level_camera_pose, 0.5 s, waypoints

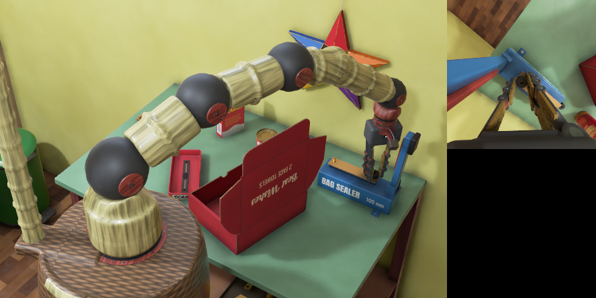R 432 1316 1460, -1 100 0, -98 -1 -18, 25. Base. Camera 1425, 0 64 77, 100 1 0
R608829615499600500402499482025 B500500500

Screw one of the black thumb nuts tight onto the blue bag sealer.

R608829615499600500427499568018
